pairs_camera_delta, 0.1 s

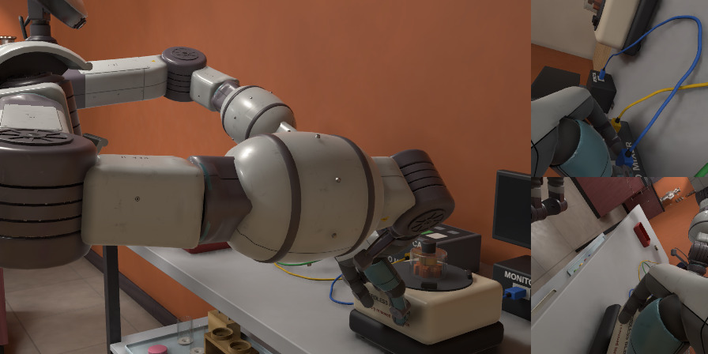R 176 194 975, 34 84 42, -54 -19 82, 30, tips 22 23 153, 22 93 155, 9 54 93. L 254 141 1387, 55 72 43, -53 -9 84, 6, tips 22 -40 153, 24 -77 155, 9 -56 78. Base. Camera 462, 0 -98 -19

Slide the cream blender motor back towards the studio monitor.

R: position x=+1 y=+0 z=+1 grip=+1 thumb thumb_x=+0 thumb_y=+0 thumb_z=+0 index index_x=+0 index_y=-1 index_z=+0 middle middle_x=+0 middle_y=+0 middle_z=-1 | L: position x=+2 y=+0 z=+3 rotation rx=+0.1 ry=-0.2 rz=+0.0 grip=-6 thumb thumb_x=+1 thumb_y=-16 thumb_z=-5 index index_x=+3 index_y=+16 index_z=-6 middle middle_x=+0 middle_y=+0 middle_z=+0 | base forward=+0 left=+0 turn_left=+0.0
